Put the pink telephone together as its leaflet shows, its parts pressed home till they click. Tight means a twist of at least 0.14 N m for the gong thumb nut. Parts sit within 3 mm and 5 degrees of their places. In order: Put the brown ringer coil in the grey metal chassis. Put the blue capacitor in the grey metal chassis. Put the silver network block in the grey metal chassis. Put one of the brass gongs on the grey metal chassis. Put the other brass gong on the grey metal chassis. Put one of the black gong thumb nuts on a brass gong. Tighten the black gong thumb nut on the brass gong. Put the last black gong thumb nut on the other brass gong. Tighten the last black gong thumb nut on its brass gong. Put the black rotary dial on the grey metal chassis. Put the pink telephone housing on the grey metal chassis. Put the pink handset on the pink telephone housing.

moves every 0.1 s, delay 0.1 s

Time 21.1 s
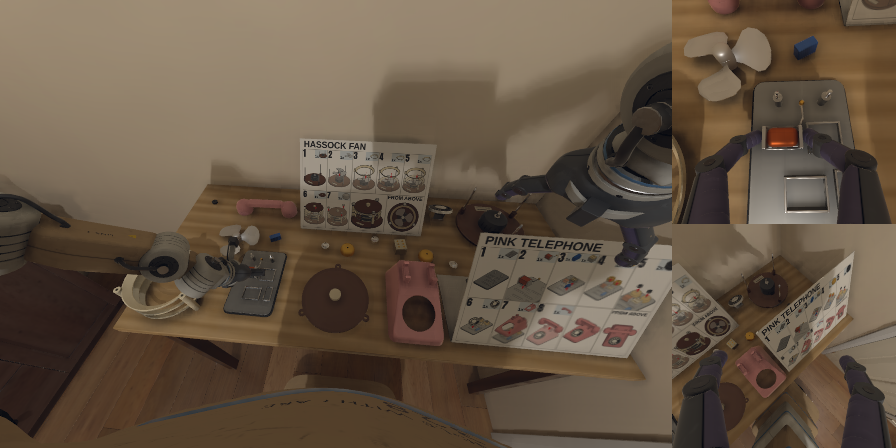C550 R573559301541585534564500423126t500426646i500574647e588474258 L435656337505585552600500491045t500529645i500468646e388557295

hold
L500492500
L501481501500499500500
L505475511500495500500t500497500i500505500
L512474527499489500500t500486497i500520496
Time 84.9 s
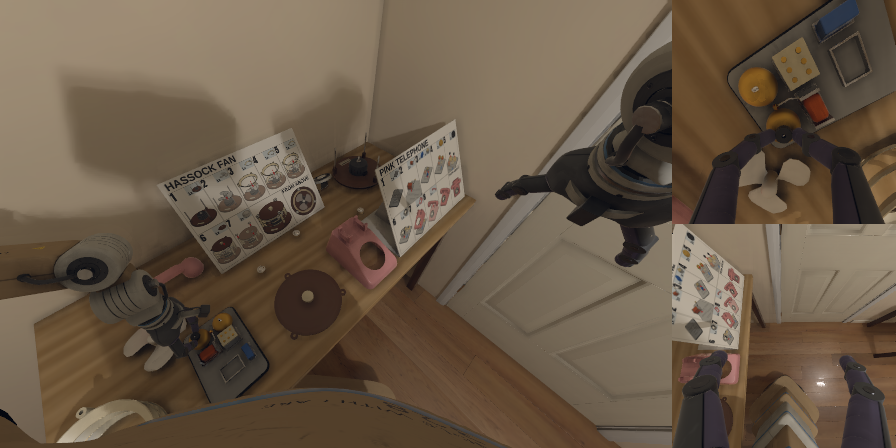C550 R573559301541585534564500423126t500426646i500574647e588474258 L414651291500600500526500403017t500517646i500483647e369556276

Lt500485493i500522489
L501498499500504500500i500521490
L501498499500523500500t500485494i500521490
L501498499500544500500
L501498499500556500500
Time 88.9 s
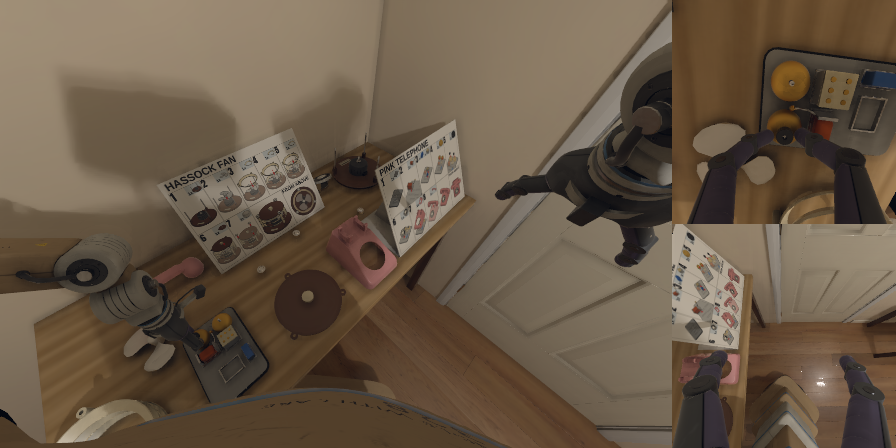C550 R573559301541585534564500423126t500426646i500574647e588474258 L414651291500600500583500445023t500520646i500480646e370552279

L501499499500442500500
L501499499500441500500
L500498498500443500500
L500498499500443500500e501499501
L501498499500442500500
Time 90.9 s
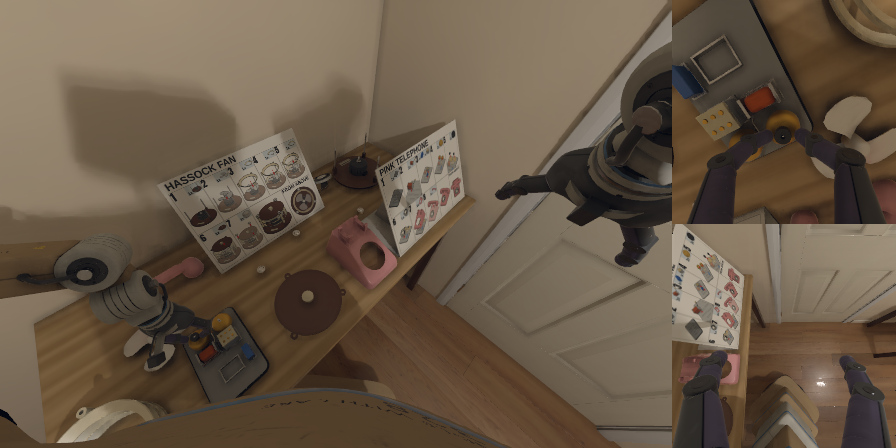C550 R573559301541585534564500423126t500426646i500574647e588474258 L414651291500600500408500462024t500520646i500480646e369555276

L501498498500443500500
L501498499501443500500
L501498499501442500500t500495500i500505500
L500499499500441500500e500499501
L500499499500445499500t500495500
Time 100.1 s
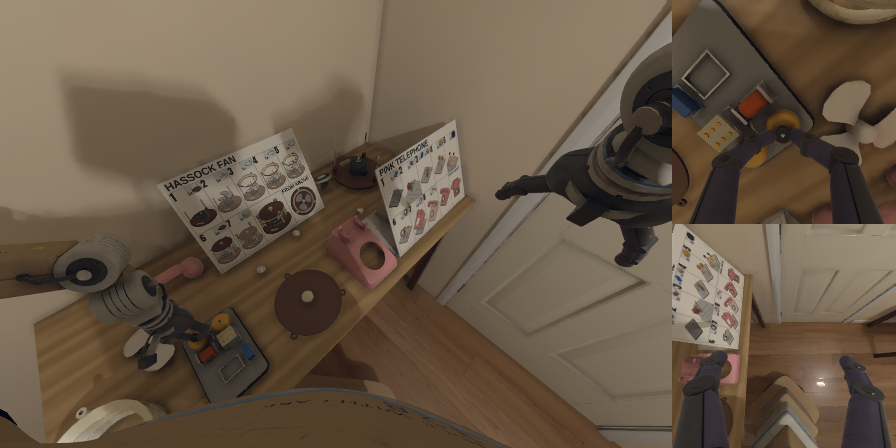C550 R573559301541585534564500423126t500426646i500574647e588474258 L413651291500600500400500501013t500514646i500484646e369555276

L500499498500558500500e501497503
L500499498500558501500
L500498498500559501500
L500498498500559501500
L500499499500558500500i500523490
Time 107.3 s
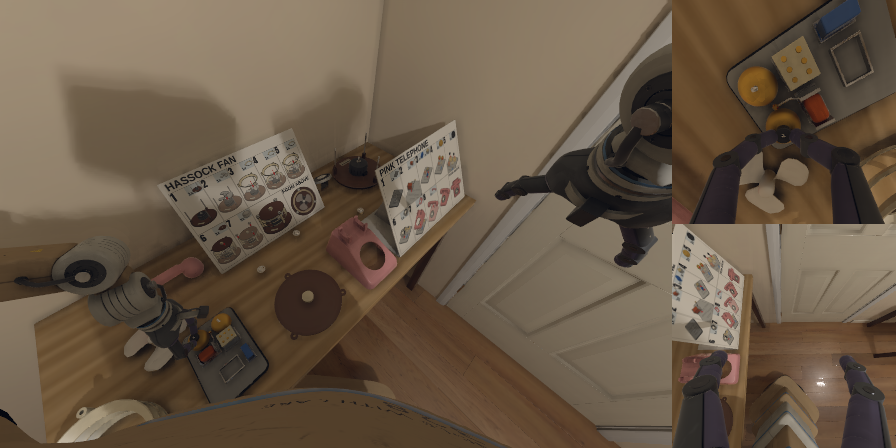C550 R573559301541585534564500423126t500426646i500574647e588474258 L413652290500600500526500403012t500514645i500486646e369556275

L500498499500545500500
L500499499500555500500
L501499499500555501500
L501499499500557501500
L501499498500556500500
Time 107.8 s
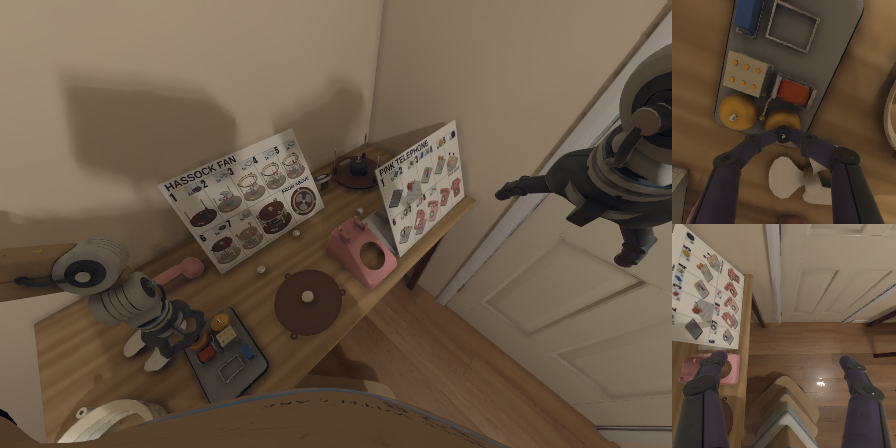C550 R573559301541585534564500423126t500426646i500574647e588474258 L413652290500600500449500414012t500514645i500486646e369556275

L500499498500556500500e501496503
L500499498500556501500
L501499498499556501500
L500499498499554501500
L500499497500548500500
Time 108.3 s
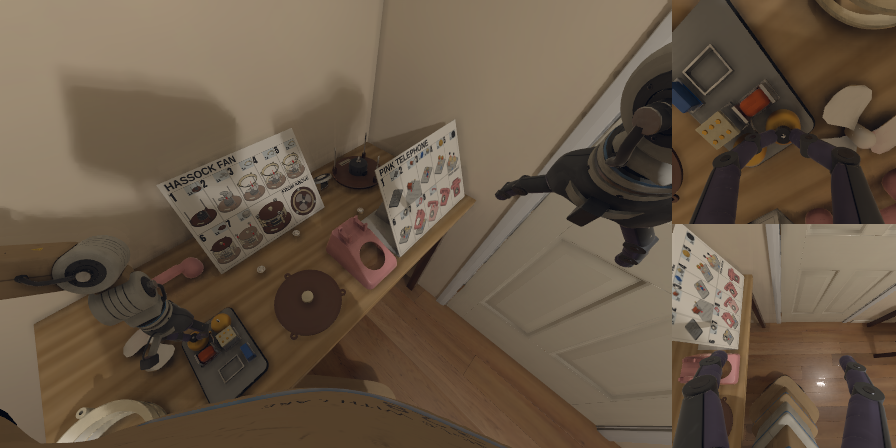C550 R573559301541585534564500423126t500426646i500574647e588474258 L413652291500600500400500495012t500514645i500485646e369555276

L500499497500539500500
L500499497500534501500
L500499498500533501500
L500499498500533501500
L500499498500533501500
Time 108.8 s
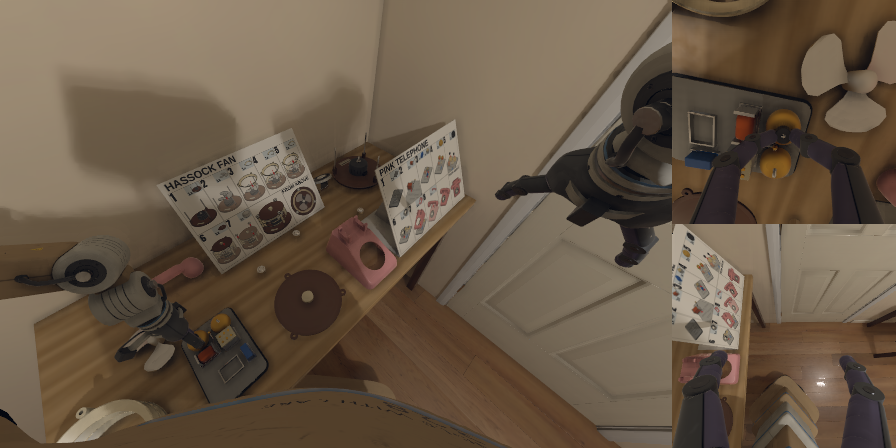C550 R573559301541585534564500423126t500426646i500574647e588474258 L413652290501600500419500559012t500514645i500485646e369555276

L499499498500533501500
L499499498500533500500e501496503
L499499498500532500500
L499499498500533501500
L499499498500533501500
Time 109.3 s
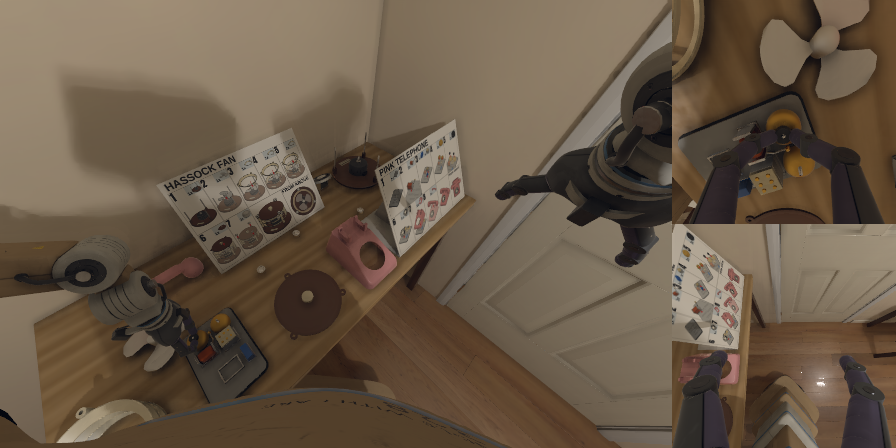C550 R573559301541585534564500423126t500426646i500574647e587474258 L413652290501600500465501594012t500514645i500485646e369554277

L499499498500533501500
L499499499501533500500
L499498499501534500500
L499499499500533500500
L499499499500532501500
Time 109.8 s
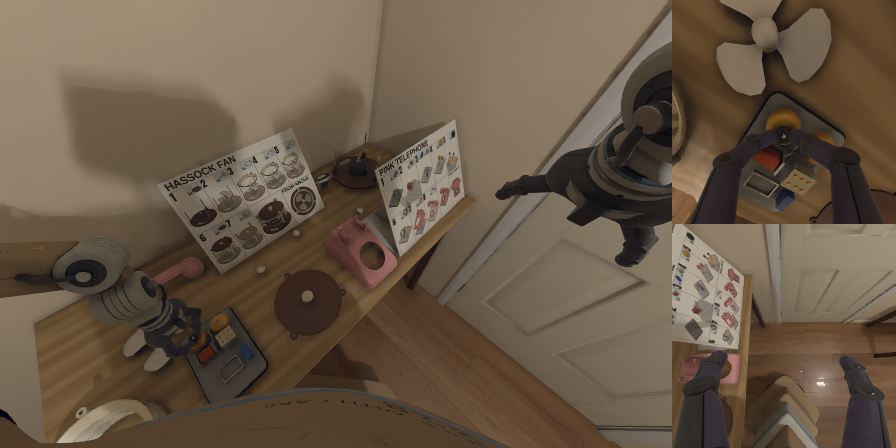C550 R573559301541585534564500423126t500426646i500574647e588474258 L413652290500600500523500597012t500514645i500485646e369554277

L500499499500499500500
hold
hold
hold
hold
L500498500501498500500t500470482i500544468
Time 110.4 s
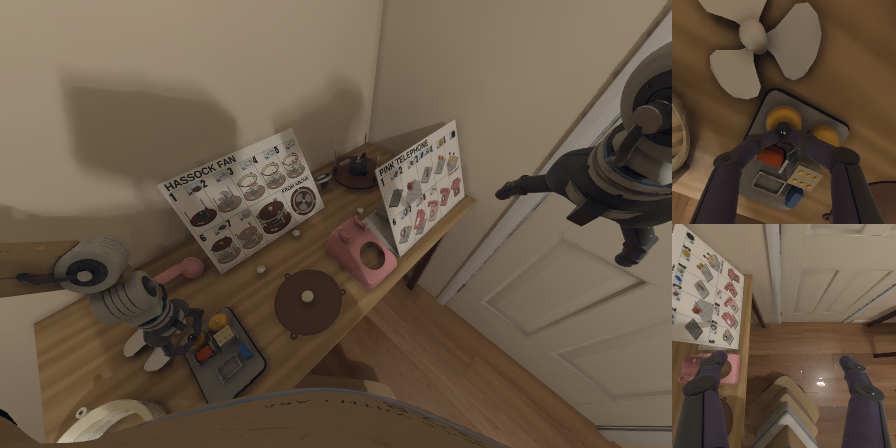C550 R573559301541585534564500423126t500426646i500574647e588474258 L413652290501600499529501596009t500513644i500487645e369554277

L500498500501497500500t500486493i500523489
Lt500501500i500500501
Lt500502500i500498500
Lt500503500i500497500
L500499500500500500500
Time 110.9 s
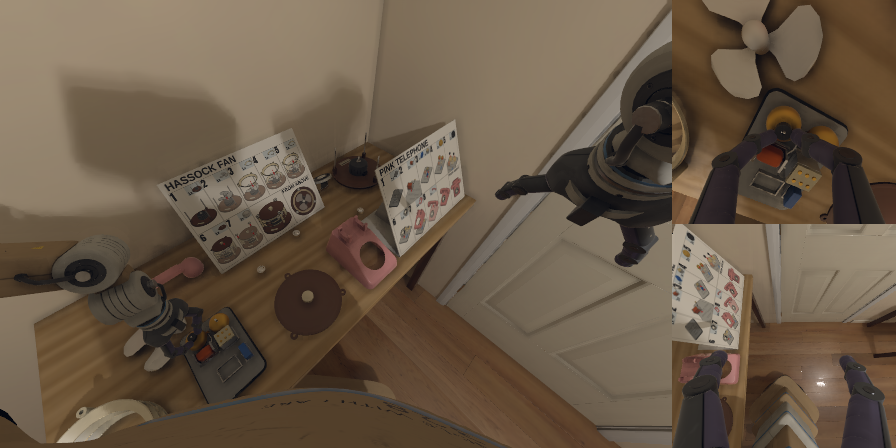C550 R573559302541585534564500423126t500426646i500574647e588474258 L413652290501600500527500596015t500516645i500484646e369554277

L499498499
L499498499
L499498499t500499500
L499498499500499500500
hold
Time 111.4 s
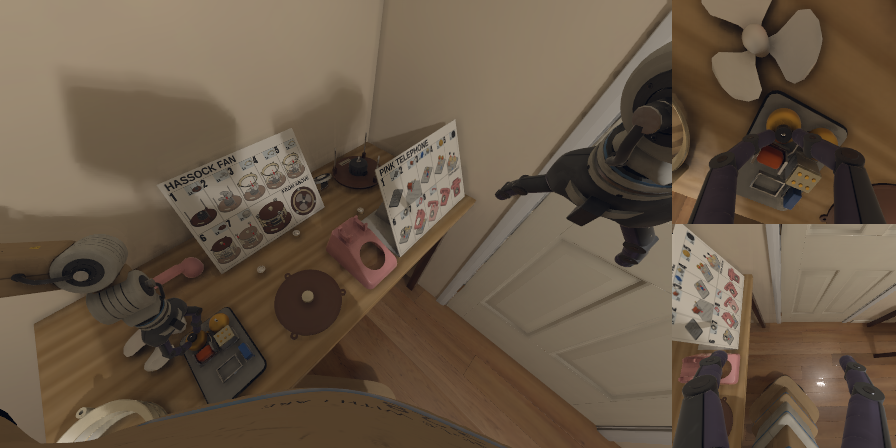C550 R573559301541585534564500423126t500426646i500574647e588474258 L412652290501600500526500596018t500517645i500483646e369553276

L500498499500499501500i500501499
L500498499500499501500
L500498499500499500500t500498499
hold
hold
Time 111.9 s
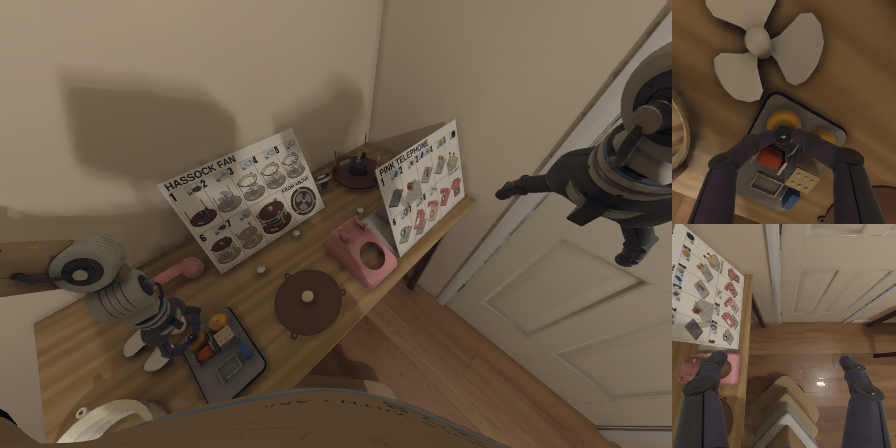C550 R573559301541585534564500423126t500426646i500574647e588474258 L412651291501600499525500597018t500517644i500483645e368553276

Li500502500
Lt500492497i500515495
Lt500480491i500531484
Lt500471484i500542472
Lt500471483i500541472
Lt500468480i500544467
Li500545467
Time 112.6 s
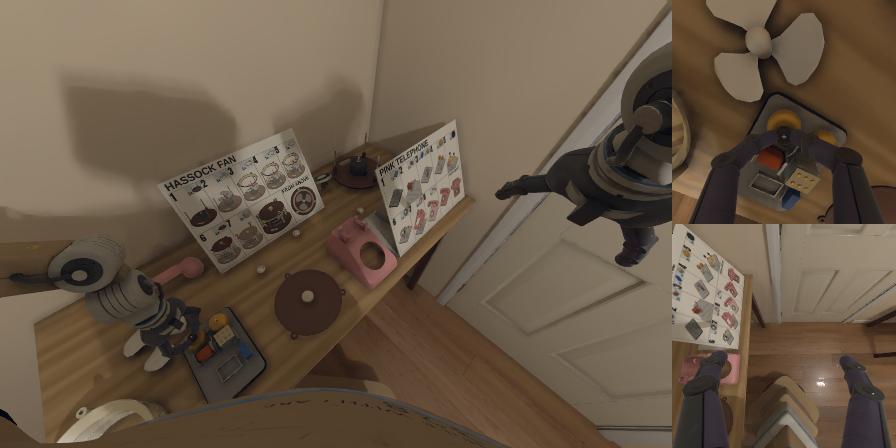C550 R573559301541585534564500423126t500426646i500574647e588474258 L412651290501600499524500597012t500515644i500486645e368553276

hold
Li500545466
Lt500477486i500540470
Lt500475484i500540470
L501502500500506500500
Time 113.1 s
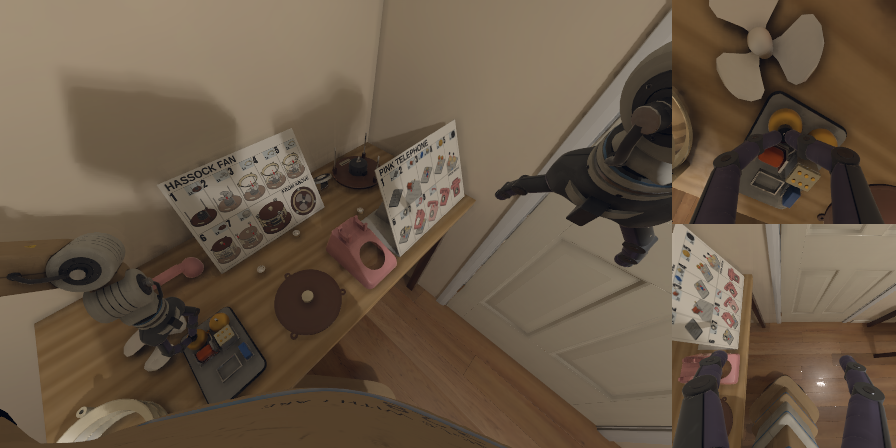C550 R573559302541585534564500423126t500426646i500574647e588474258 L412651291501600499524500597003t500509641i500490643e368553276

L501503500500516500500
L501503500500524500500
L501504500500527500500
L501504500501521500500
L501504499501511500500
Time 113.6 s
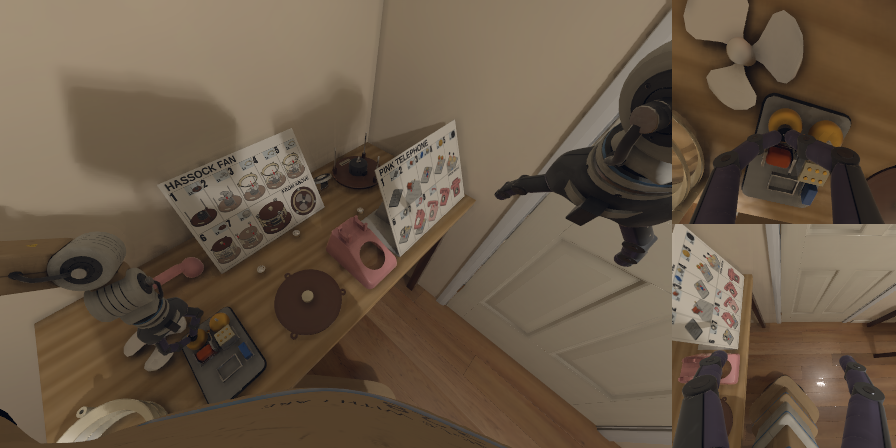C550 R573559302541585534564500423126t500426646i500574647e587474259 L412651291501600499551501586003t500509641i500489643e368553276

hold
hold
L501503500500498500500
L501502500500496500500t500483491i500531481
L501502500500497500500t500498500i500510496
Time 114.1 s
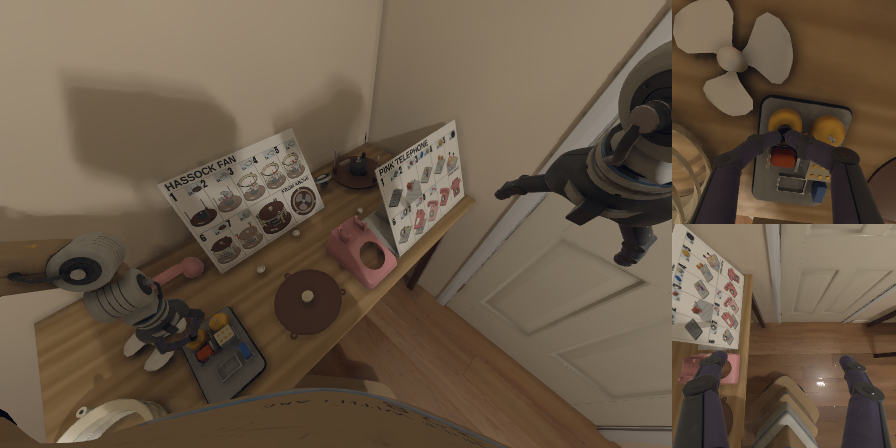C550 R573559302541585534564500423126t500426646i500574647e587474259 L412651291500600499557500582003t500509641i500489643e368553276

Lt500511504i500492503
Lt500513505i500489504
Lt500515505i500487504
L501500500t500517506i500488503
L501492500t500519506i500497500
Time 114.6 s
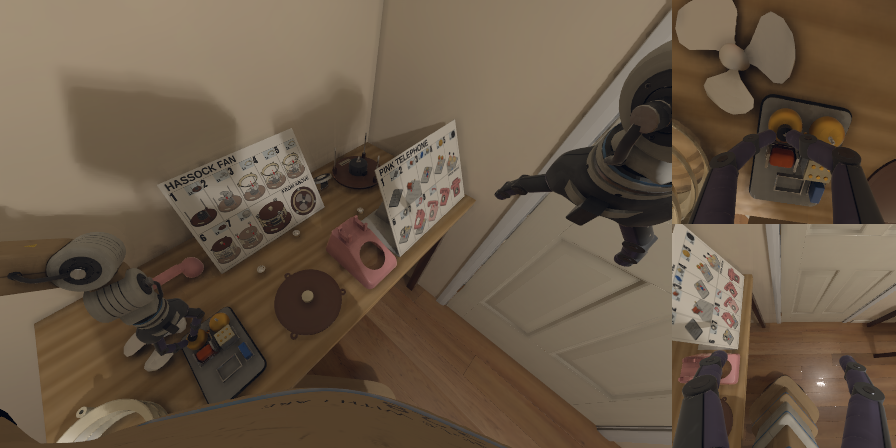C550 R573559302541585534564500423126t500426646i500574647e588474258 L412650291500600499555500584013t500511642i500481646e368553276

L502483503t500524506i500497500
L503476513500501500500t500506500
L504472526500503501500t500497499i500499500
L506472540500505501500t500493498e512485523
L507472549500506500500t500495499e517480528
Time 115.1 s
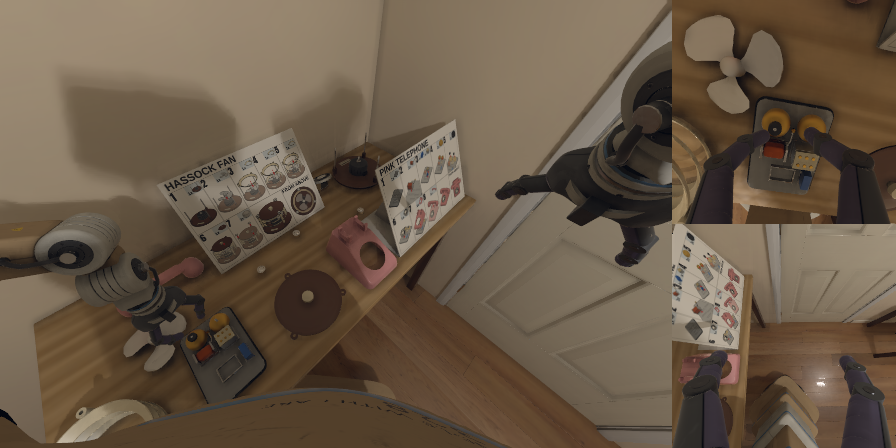C550 R573559302541585534564500423126t500426646i500574647e588474258 L413642296501600500557500583038t500530647i500475647e369549278

L508473552500507500500e520475530
L508472552501508500500e523473530
L507473550501507501500e525474527
L506474547501506501500e526475525
Re500501502 L506477543501505501500e526480522
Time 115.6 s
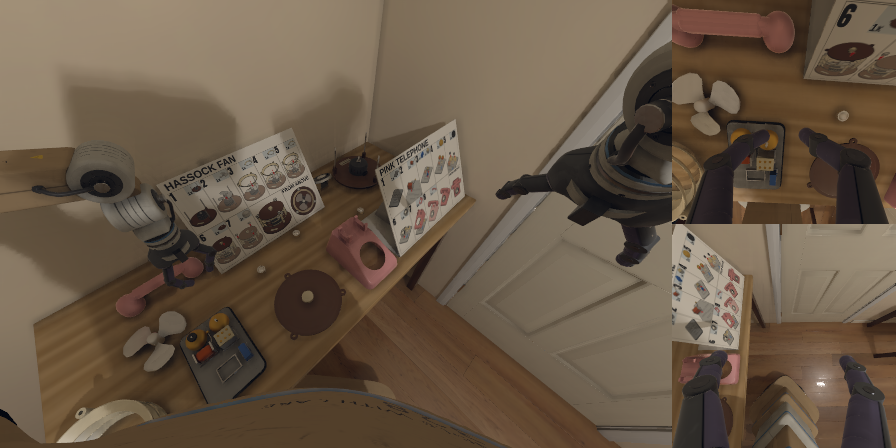C550 R573559301541585534564500423126t500426646i500574647e588473257 L416629322501600500566500575033t500525646i500475647e379537292

L505479539501505500500e524484518
L505483531
L504485525501502500500
L503490514
L501496504
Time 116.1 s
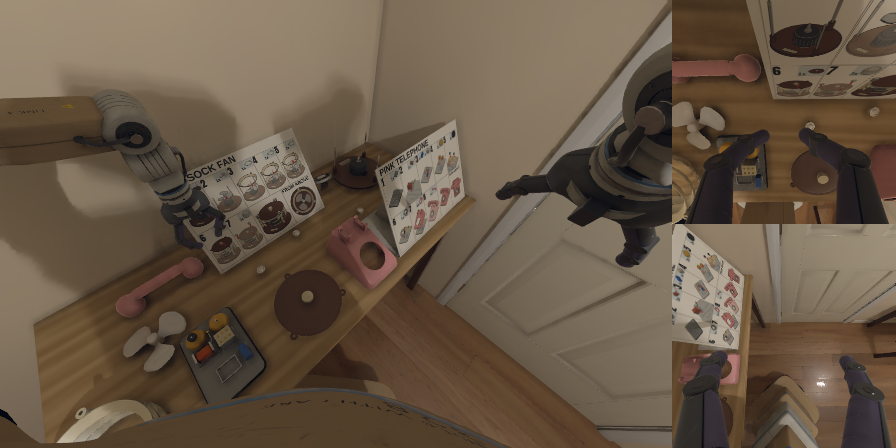C550 R573559301541585534564500423126t500426646i500574647e588473257 L418619341501600500571499570033t500525646i500475647e390529300

hold
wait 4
L501499498
hold
hold
hold
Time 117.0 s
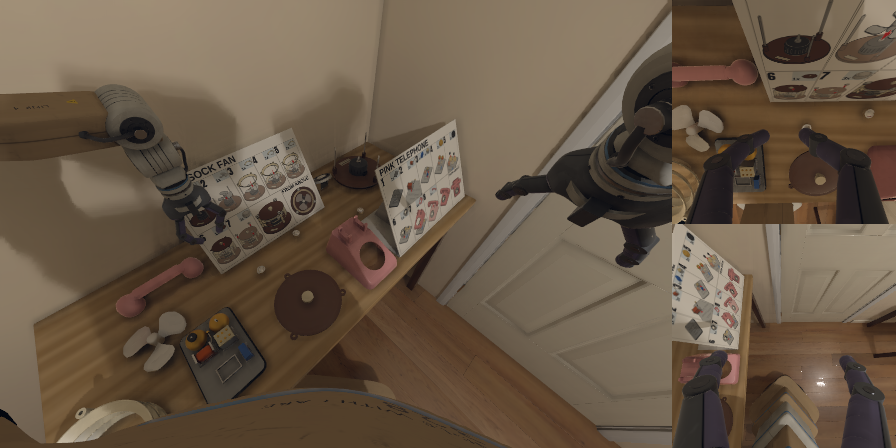C550 R573559301541585534564500423126t500426646i500574647e588474257 L418619343500600501571499570033t500525646i500475647e391529301

B502497498
B507490493
B514479486
B522467479
B528458474
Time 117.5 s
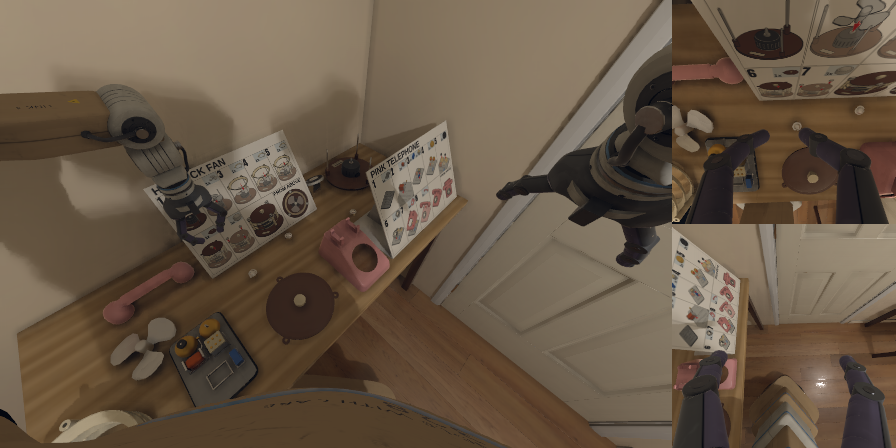C550 R574559302541585534564500423126t500426646i500574647e588474258 L420619343501600501571499570033t500525646i500475647e391529300

L502498500500500501500 B532451469
B533448466
B535446465
L499499496 B534447466
B531452469
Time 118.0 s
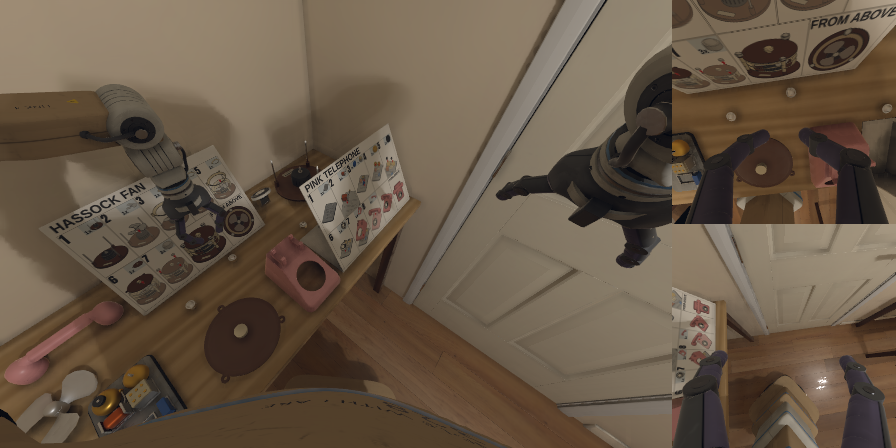C550 R573559301541585534564500423126t500426646i500574647e585474257 L418619343500600501571500570033t500525646i500475647e387529298

B526460474
L499498498 B520470481
B512481488
B506492494
B505499497
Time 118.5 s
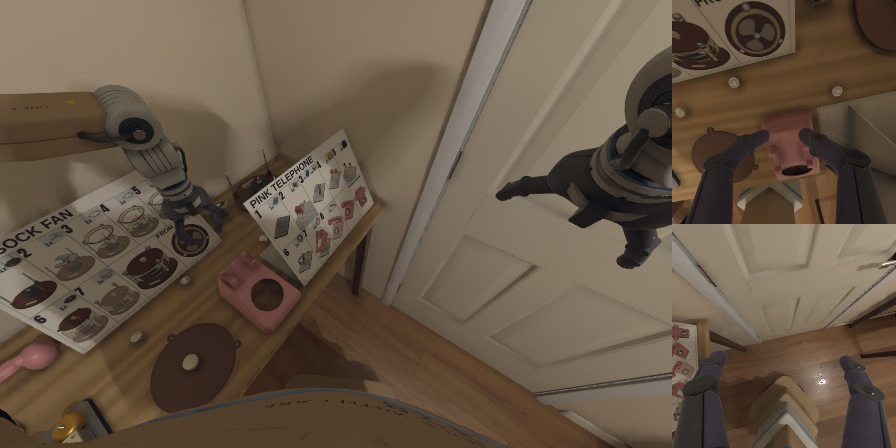C550 R573559300540585534564500423126t500426646i500574647e585473256 L418619342500600501571500570033t500525646i500475647e389529299

B510500495
B517499492
B523498489
B529498486
B534498483
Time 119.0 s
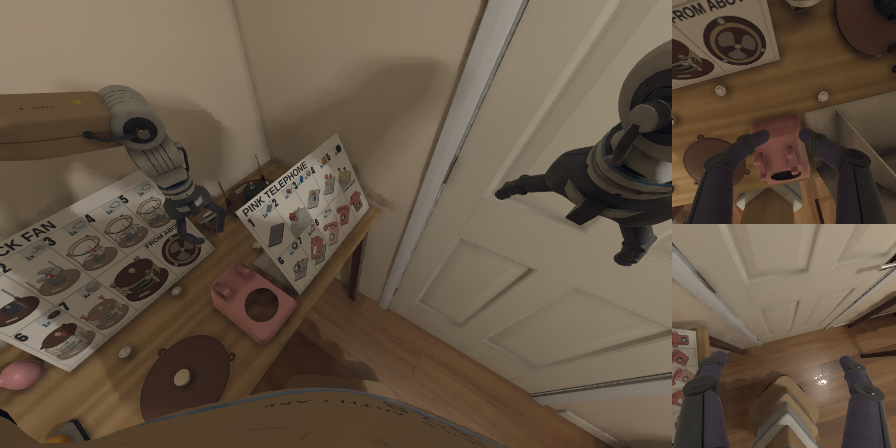C550 R573559302541585534564500423126t500426646i500574647e587474257 L419619343500600501571500570033t500525646i500475647e391529299

B538497481
B542496479
B544496478
B545497477
B545497477
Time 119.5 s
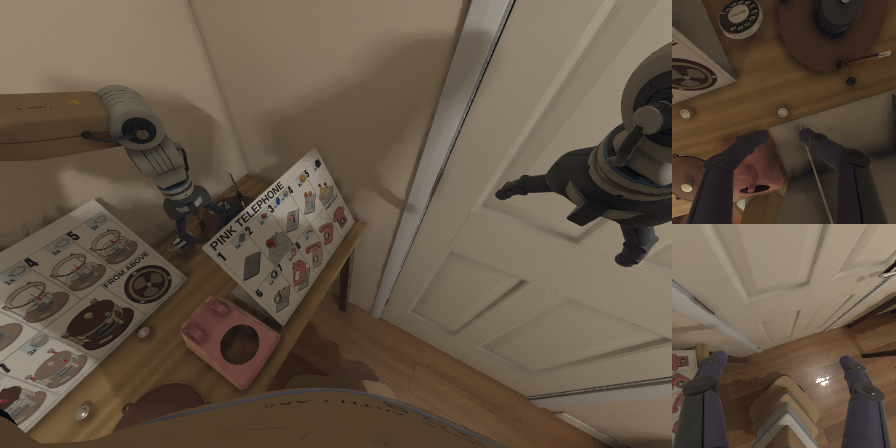C550 R573559302541585534564500423126t500426646i500574647e587474256 L418619343500600501571499570033t500525646i500475647e391529298

B543496479
B542496479
B538497481
B534497483
B528498486
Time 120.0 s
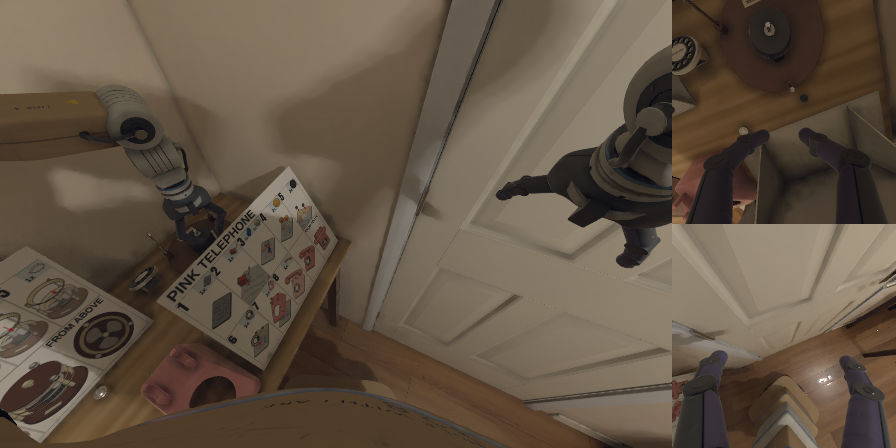C550 R573559301541585534564500423126t500426646i500574647e587473256 L418619343500600501571500570033t500525646i500475647e390529298

B522498489
B516499492
B509499495
hold
hold
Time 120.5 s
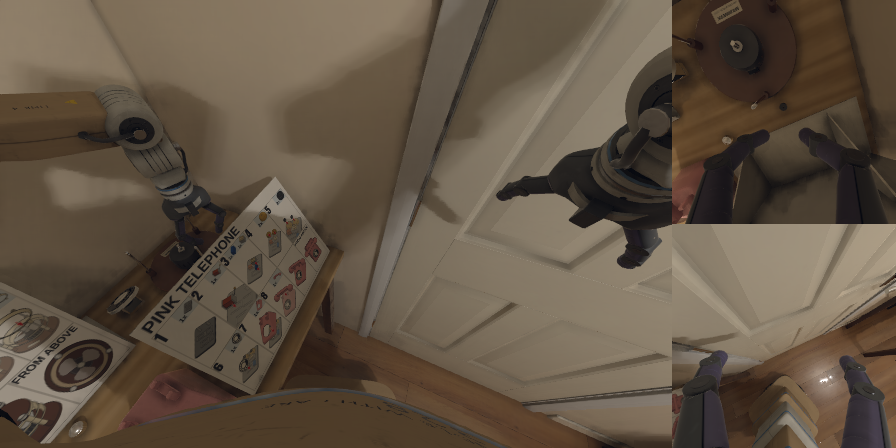C550 R573559301541585534564500423126t500426646i500574647e587473256 L418619342500600501571500570033t500525646i500475647e391529300

hold
hold
hold
L501508499
L502518497
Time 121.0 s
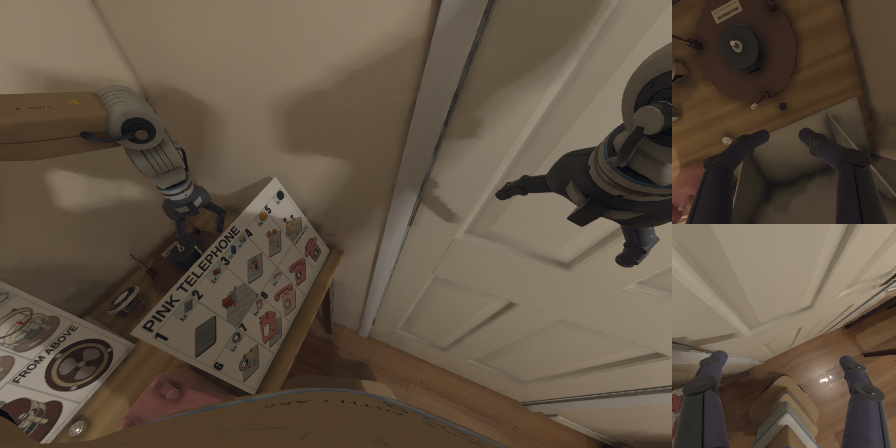C550 R573559301541585534564500423126t500426646i500574647e588474257 L418619343500600501571500570033t500525646i500475647e391529301

L502529496
L502534497500501500500
L502537496
L501534497
L501528497501501500500
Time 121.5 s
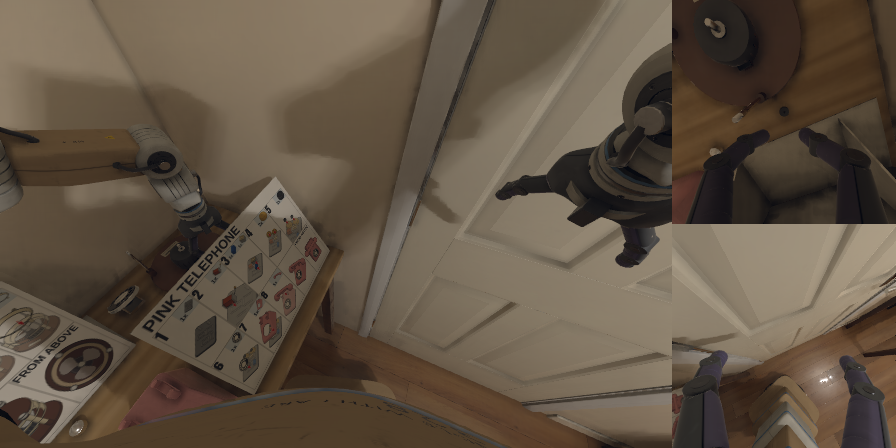C550 R573559301541585534564500423126t500426646i500574647e588474257 L419636342500600500572500569033t500525646i500475647e393538302

L501522498
L501516498
L501510498
L501505498500500500500
hold
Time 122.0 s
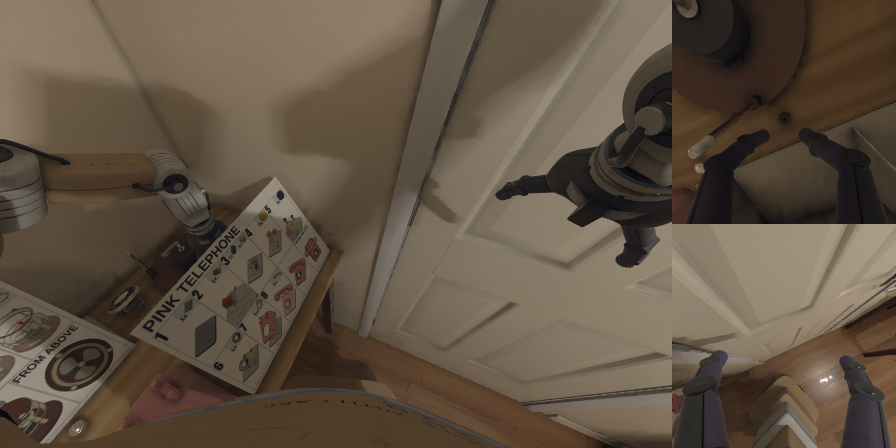C550 R573559301541585534564500423126t500426646i500574647e588473257 L419646341500600500573500569033t500525646i500475647e395545303

hold
L501498499
L501499499
L501506499
L501515499
L501521498
L501522499
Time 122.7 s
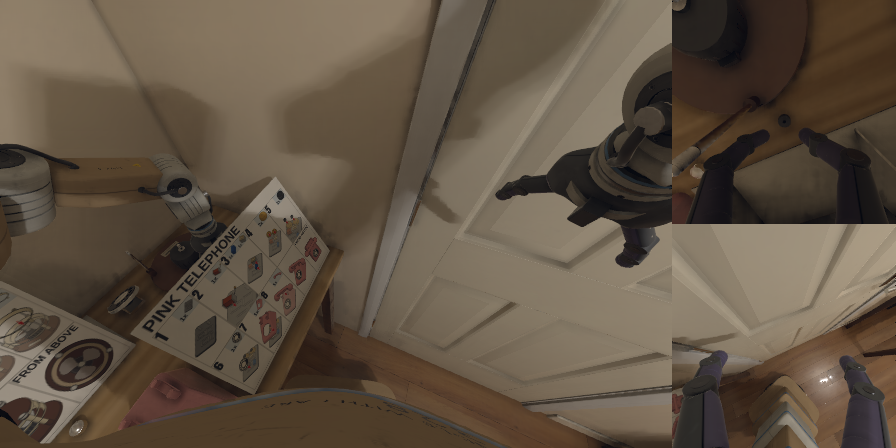C550 R573559301541585534564500423126t500426646i500574647e588474258 L419650341500600500573500569033t500525646i500475647e397547304

L501519499
L500517498t500494500i500507500
L501511498t500488500i500512500
L500507499t500491500i500509500
Lt500495498i500508497
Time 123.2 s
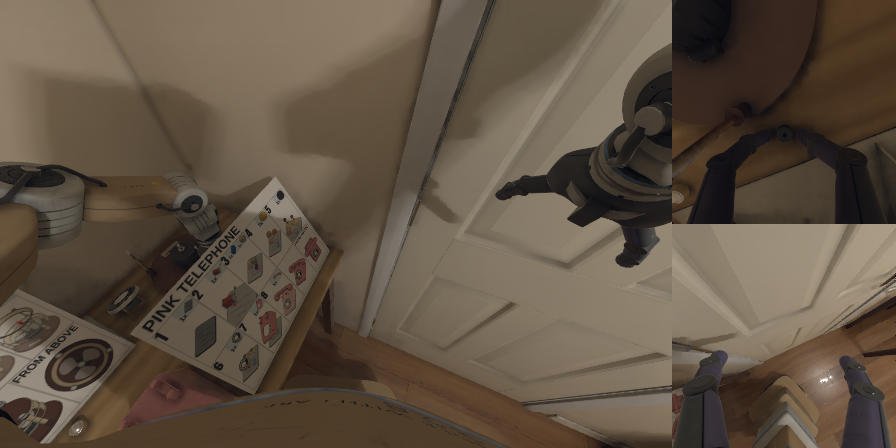C550 R573559301541585534564500423126t500426646i500574647e588473257 L419660341500600499573500569023t500520646i500480647e401554304

L501501499t500491496i500515494
Lt500486494i500523490
Lt500486494
L500498498
L500489498
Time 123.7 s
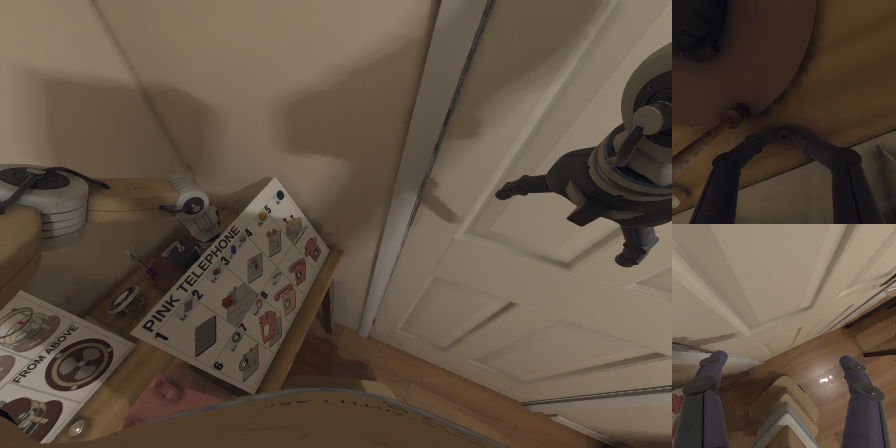C550 R573559301541585534564500423126t500426646i500574647e587474258 L419661341500600500573500569013t500516645i500485646e401555304

L500478499i500520491
L501465499
L501455499
L500448498
L500446498
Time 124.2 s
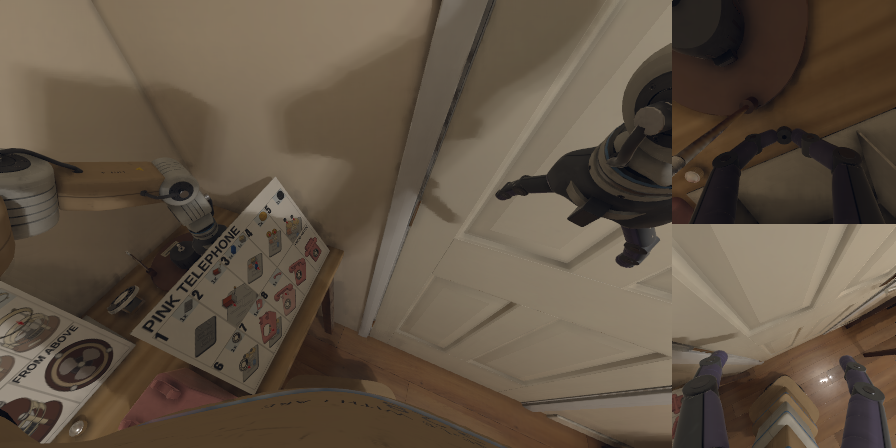C550 R573559301541585534564500423126t500426646i500574647e588473257 L420648341500600501573500569013t500516645i500486646e396546303

L500448498
L501452499e498472498
L501459499e500474499
L501467498e501478499
L501480499
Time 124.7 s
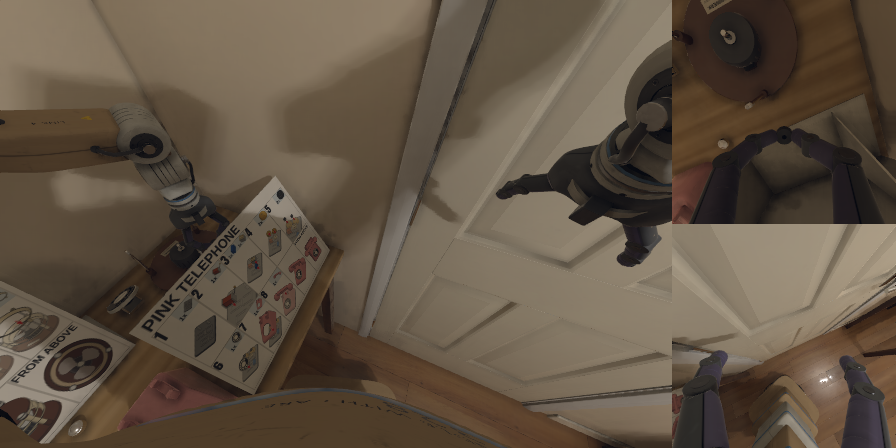C550 R573558301541585534564500423126t500426646i500574647e588473257 L419623341500600501573500569013t500516645i500486646e391531301

L500492499
hold
hold
hold
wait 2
L502498499
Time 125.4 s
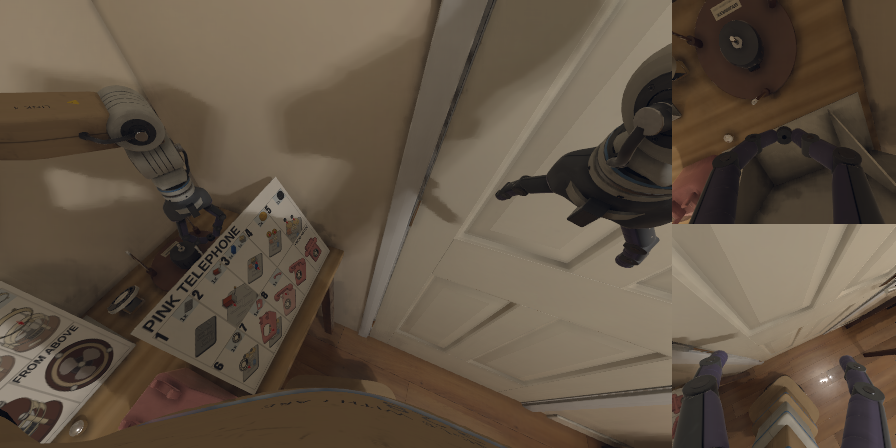C550 R573559301541585534564500423126t500426646i500574647e588474258 L419619341500600500573500569013t500516645i500486646e391528301

hold
hold
hold
B500500502
B500500507
B500500515
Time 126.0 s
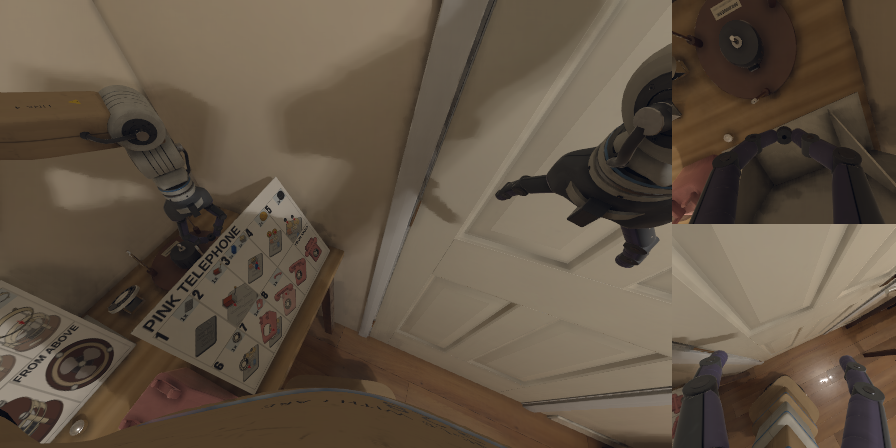C550 R573559301541585534564500423126t500426646i500574647e588474257 L420619341500600500573500569013t500516645i500486646e392528301

B501500524
B501500534
B500500541
B500500548
B500500557
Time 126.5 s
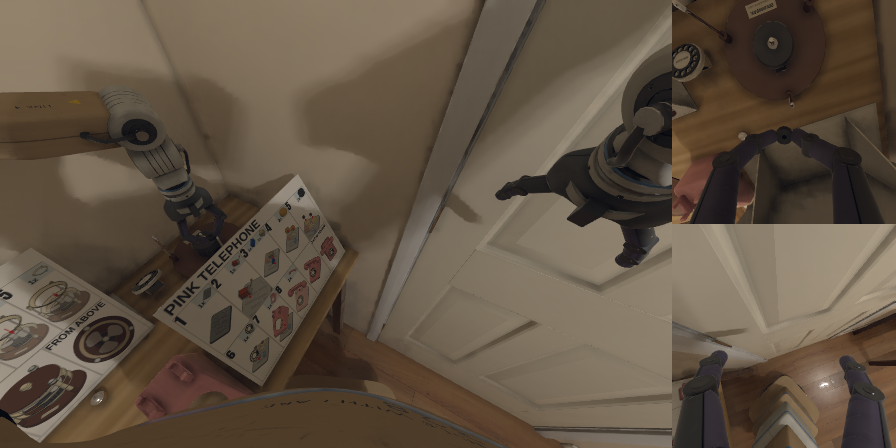C550 R573559301541585534564500423126t500426646i500574647e588474256 L420619341500600500573500569013t500516645i500486646e393528302

B500500563
B500500568
B500500574
B500500579
B500500581
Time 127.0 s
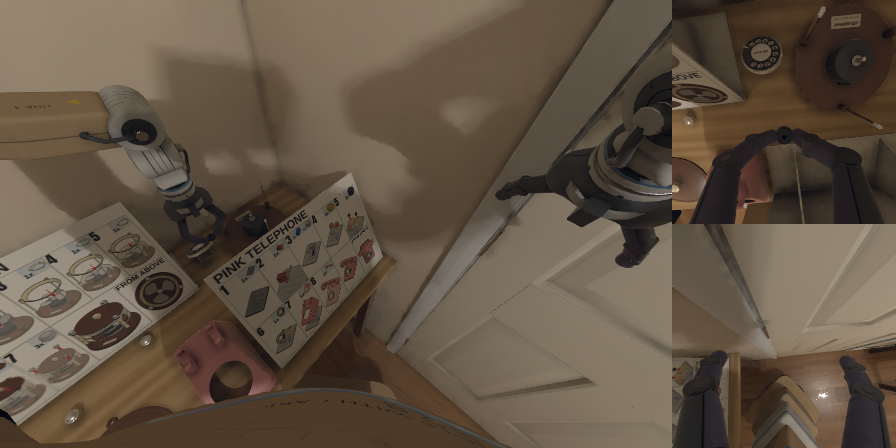C550 R573559301541585534564500423126t500426646i500574647e588474255 L420619341500600500573500569013t500516645i500486646e393528304

B501500584
B501500585
B500500586
B500500588
B500500587
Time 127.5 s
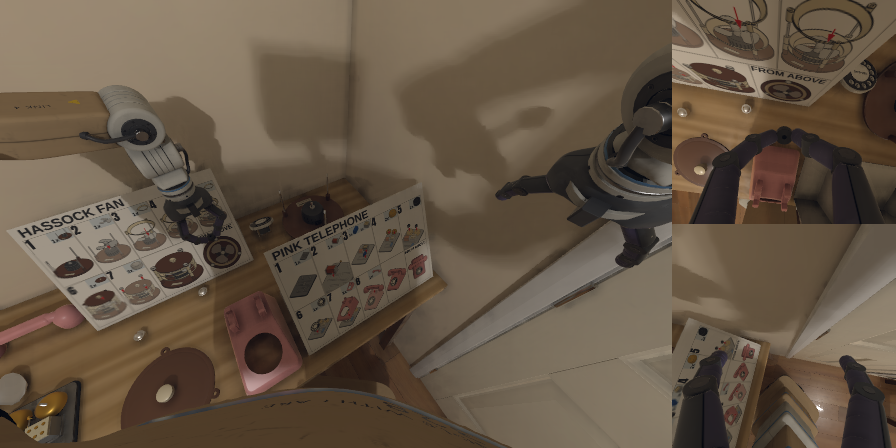C550 R573559301541585534564500423126t500426646i500574647e588474254 L420619341500600500573500569013t500516645i500486646e394528304

B500500585
B500500581
B501500579
B501500574
B500500568
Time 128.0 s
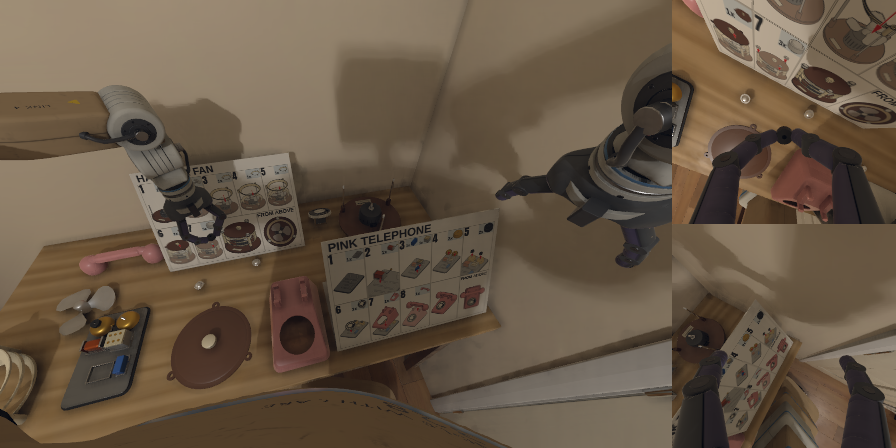C550 R573559301541585534564500423126t500426646i500574647e588474255 L420619341500600500573500569013t500516645i500486646e393528303

B500500563
B500500557
B500500549
B500500541
B500500534
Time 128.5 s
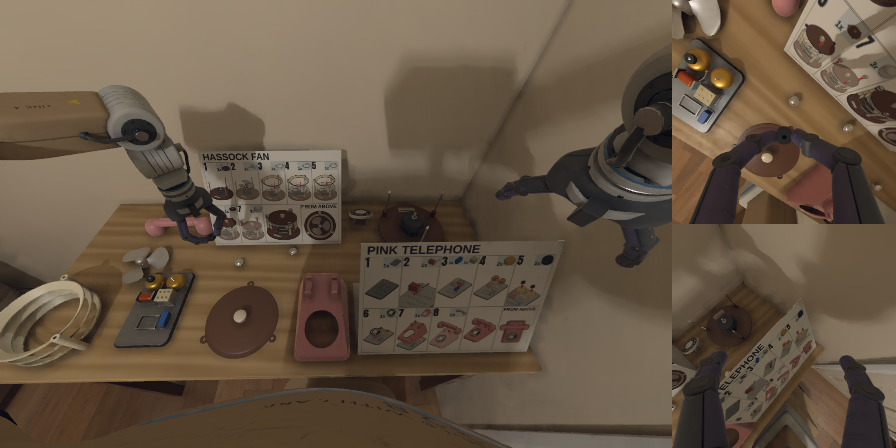C550 R573559301541585534564500423126t500426646i500574647e588474256 L420619341500600500573500569013t500516645i500486646e393528303

B500500525
B500500517
B500500508
hold
hold
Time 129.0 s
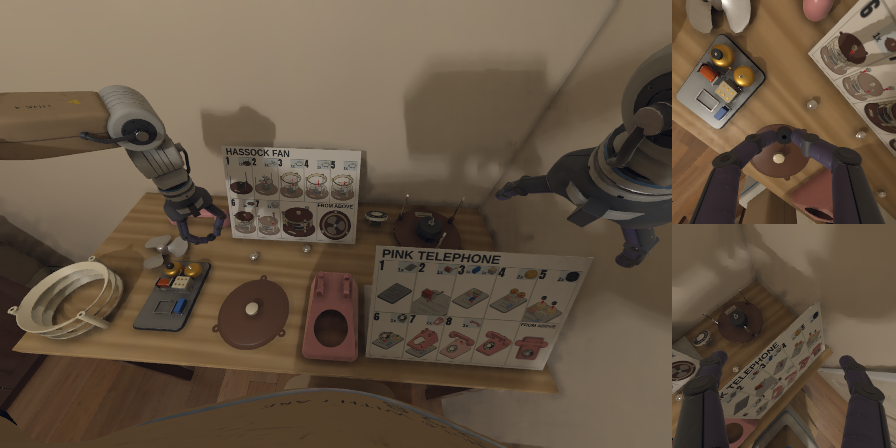C550 R573559301541585534564500423126t500426646i500574647e588474258 L420619341500600500573500569013t500516645i500486646e392528301

L485503490500482500500
L472507482500464500500
L473509485500458500500e481507487
L483508494500459500500e493503495
L490506498500460500500e497504498
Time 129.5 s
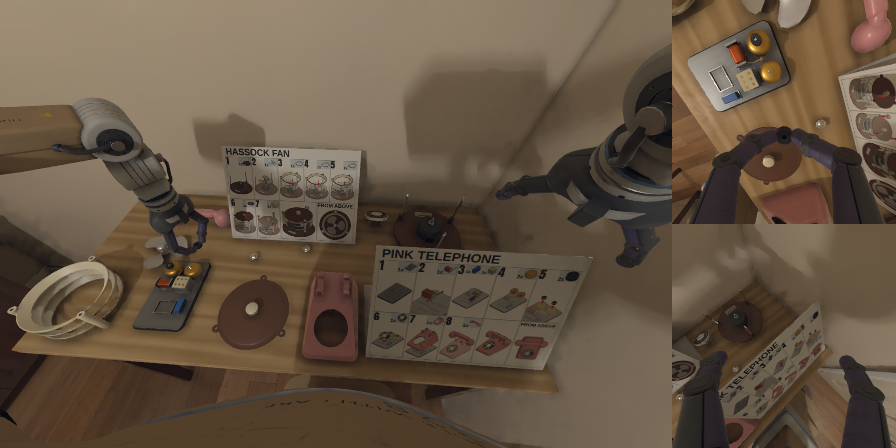C550 R573559301541585534564500423126t500426646i500574647e588473258 L411622337500600500534500594013t500516645i500486646e385531296

L493506499500460500500e498506499
L493506499500460500500
L493505498500461500500
L493505498500461500500
L493504498500461501500
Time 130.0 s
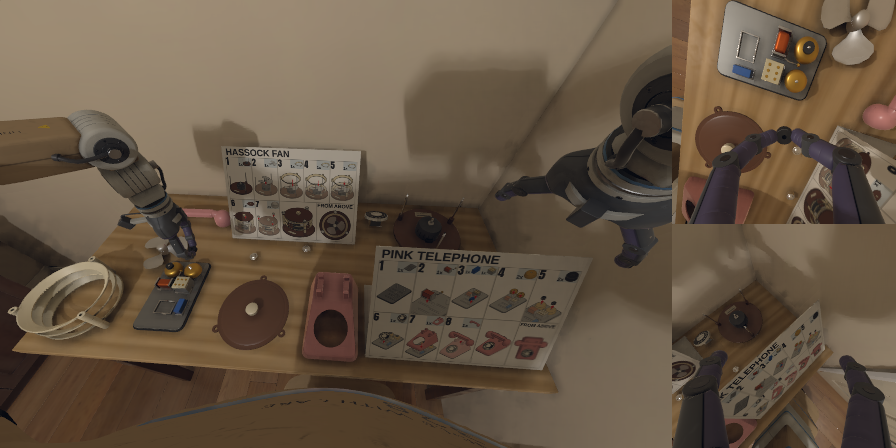C550 R573559301541585534564500423126t500426646i500574647e588474258 L406626337500600499464501593013t500516645i500486646e382534295

L494505499500460501500
L494504499501460500500
L494504498501460500500
L494504498500460500500
L494504498500461500500
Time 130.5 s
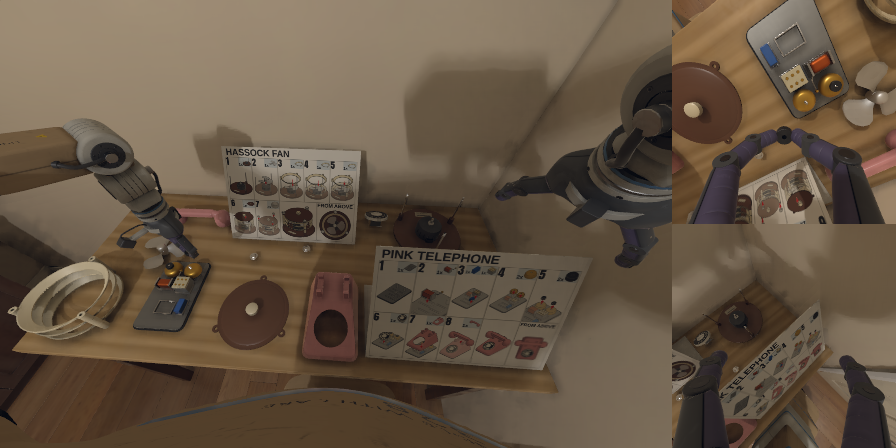C550 R573559301541585534564500423126t500426646i500574647e588474258 L402629337500600500412500547013t500516645i500486646e380538293

L494504499500461500500
L494504499500460500500e500504499
L494504498500460500500e500502500
L494504498501461500500e499500500
L494504498501461500500e499502500
